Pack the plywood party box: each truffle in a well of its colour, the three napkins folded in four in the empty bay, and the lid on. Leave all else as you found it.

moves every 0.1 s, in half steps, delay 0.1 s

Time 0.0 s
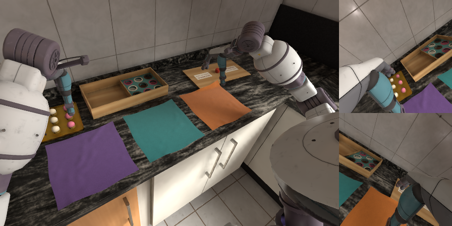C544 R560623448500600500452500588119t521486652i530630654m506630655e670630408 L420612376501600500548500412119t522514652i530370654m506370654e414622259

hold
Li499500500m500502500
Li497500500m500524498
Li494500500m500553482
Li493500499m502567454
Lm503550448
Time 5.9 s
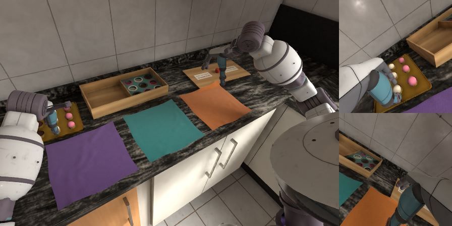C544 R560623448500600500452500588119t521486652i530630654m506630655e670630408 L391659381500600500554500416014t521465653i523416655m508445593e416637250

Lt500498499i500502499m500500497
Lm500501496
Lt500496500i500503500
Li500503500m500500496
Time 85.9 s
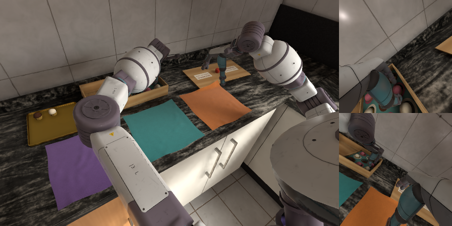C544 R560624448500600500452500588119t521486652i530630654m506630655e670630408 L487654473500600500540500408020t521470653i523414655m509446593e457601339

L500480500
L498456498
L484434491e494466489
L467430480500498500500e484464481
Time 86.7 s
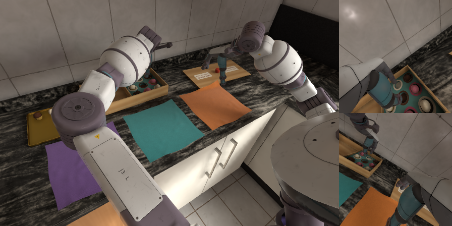C544 R560623448500600500452500588119t521486652i530630654m506630655e670630408 L474639465502600503549502413020t521470653i523414655m509446593e450593331

L414502448507474495500e445504440
L416502447507474495500e451500440
L416500445505474495500e455500440
L414500446505474495500e460500441
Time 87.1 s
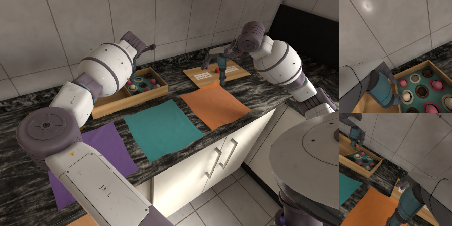C544 R560624448500600500452500588119t521486652i530630654m506630655e670630408 L456639454505599510565504424020t521470653i523414655m509446593e439594318

L414500446507474495500e460506443
L416502445507474495500e464506444
L414502448507474495500e466508443
L416500447507474495500e471504445
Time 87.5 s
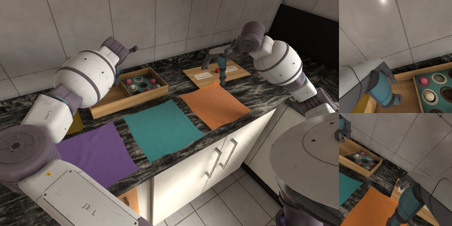C544 R560624448500600500452500588119t521486652i530630654m506630655e670630408 L437639443507598516578505438020t521470653i523414655m509446593e430595305

L416502445505474495500
L416500447505474495500
L416502447507474495500e476508450
L416502447507474495500e482504449
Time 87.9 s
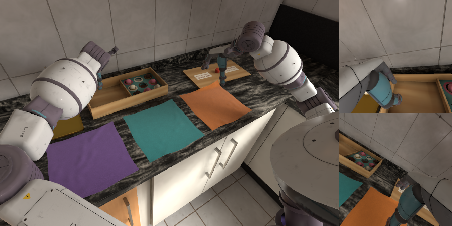C544 R560624448500600500452500588119t521486652i530630654m506630655e670630408 L419639432507597522589504455020t521470653i523414655m509446593e424597293

L416500445507474495500e482506451
L416502445507474495500e483508456
L414502448507474495500e486512458
L416504447507474495500e486508460
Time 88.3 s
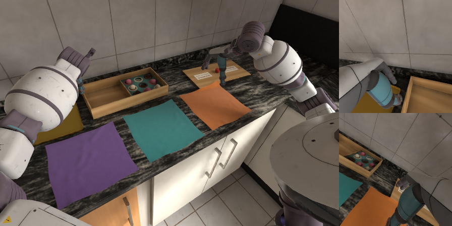C544 R560624448500600500452500588119t521486652i530630654m506630655e670630408 L401640420506595529596502473020t521470653i523414655m509446593e420599282

L420512449505476497500e490508459
L425522452504482497500e489514465
L437532462502490498500e492516469
L451544469
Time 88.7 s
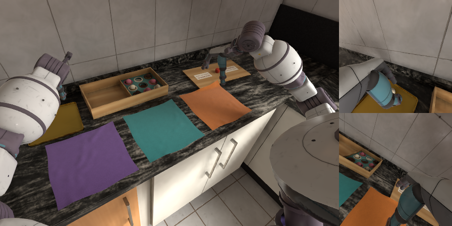C544 R560624448500600500452500588119t521486652i530630654m506630655e670630408 L384643410505594534599499488020t521470653i523414655m509446593e417601273

L464532481
L475528485
L488512492
hold
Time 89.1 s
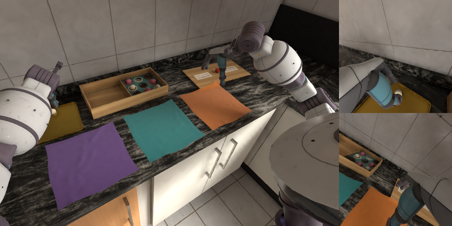C544 R560624448500600500452500588119t521486652i530630654m506630655e670630408 L377649406505594534599499489020t521470653i523414655m509446593e416605269

L500500500
hold
L500502502t500502500i500498500
L500514500t500504500i499496500
L500526500
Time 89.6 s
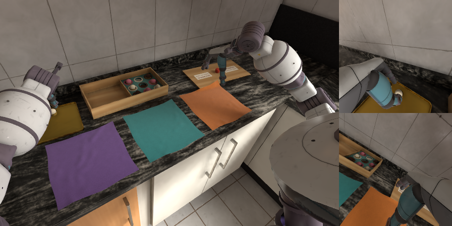C544 R560624448500600500452500588119t521486652i530630654m506630655e670630408 L377650406504594534599499489021t521471653i523413655m509446593e416605269

L500532500
L500530502i500499500
L500530502e500504500
L500528502
